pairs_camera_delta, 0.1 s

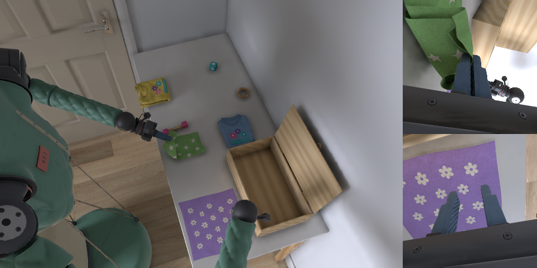R 148 370 1273, 1 51 86, 29 82 -49, 31. L -148 22 1486, 92 38 14, 30 -41 -86, 2. Base. Camera 2155, -1 -51 -86

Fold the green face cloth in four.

R: rotation rx=+0.1 ry=+0.0 rz=+0.0 | L: position x=+0 y=-2 z=+0 rotation rx=+0.0 ry=-0.3 rz=-0.4 grip=-2 | base forward=+0 left=+0 turn_left=+0.0
